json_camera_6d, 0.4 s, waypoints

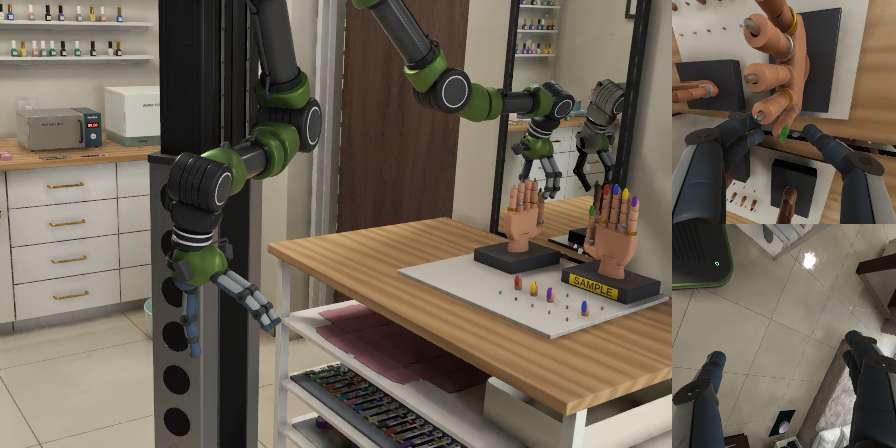R -159 166 1233, 43 90 5, 82 -36 -44, 126, tips 0 -75 146, 12 74 147, -12 74 147. L 516 -78 2063, 8 100 3, -50 1 87, 41, tips 0 29 145, 12 -29 147, -12 -29 147. Base. Camera 637, 4 -96 -27
{"right": {"position": [-0.159, 0.166, 1.233], "rotation": [0.382, -0.232, 0.895, 0.819, -0.363, -0.444], "gripper": 0.126, "thumb": [0.000, -0.075, 0.146], "index": [0.012, 0.074, 0.147], "middle": [-0.012, 0.074, 0.147]}, "left": {"position": [0.516, -0.078, 2.063], "rotation": [-0.865, 0.083, -0.494, -0.495, 0.012, 0.869], "gripper": 0.041, "thumb": [0.000, 0.029, 0.145], "index": [0.012, -0.029, 0.147], "middle": [-0.012, -0.029, 0.147]}, "base": [0.000, 0.000, 0.000]}

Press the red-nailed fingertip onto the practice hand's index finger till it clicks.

{"right": {"position": [-0.159, 0.166, 1.233], "rotation": [0.382, -0.231, 0.895, 0.819, -0.363, -0.444], "gripper": 0.126, "thumb": [0.000, -0.075, 0.146], "index": [0.012, 0.074, 0.147], "middle": [-0.012, 0.074, 0.147]}, "left": {"position": [0.526, -0.146, 2.029], "rotation": [-0.851, 0.095, -0.517, -0.505, 0.126, 0.854], "gripper": 0.041, "thumb": [0.000, 0.030, 0.145], "index": [0.012, -0.029, 0.147], "middle": [-0.012, -0.029, 0.147]}, "base": [0.000, 0.000, 0.000]}
